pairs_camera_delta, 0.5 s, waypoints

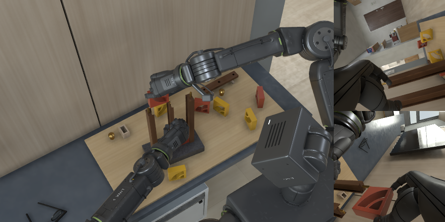R -25 -58 1207, -22 4 97, -91 35 -22, 36, tips 14 6 105, 13 73 105, 5 37 54, -9 36 48, -18 35 44. L 25 41 1277, -12 -57 81, -93 35 11, 21, tips 13 -16 104, 12 -63 106, 5 -36 62, -9 -34 55, -18 -33 50. Base. Camera 1304, -5 -59 -80

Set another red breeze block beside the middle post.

R: position x=+1 y=+13 z=+19 rotation rx=-1.6 ry=+1.7 rz=-1.9 grip=-15 thumb thumb_x=-1 thumb_y=+19 thumb_z=-2 index index_x=+2 index_y=-19 index_z=-1 middle middle_x=+0 middle_y=+1 middle_z=-1 ring ring_x=+0 ring_y=+0 ring_z=-1 little little_x=+0 little_y=+0 little_z=-1 | L: position x=-16 y=-33 z=+14 thumb thumb_x=+0 thumb_y=+0 thumb_z=+0 index index_x=+0 index_y=+0 index_z=+0 middle middle_x=+0 middle_y=+0 middle_z=+0 ring ring_x=+0 ring_y=+0 ring_z=-1 little little_x=+0 little_y=+0 little_z=+0 | base forward=+0 left=+0 turn_left=+0.0
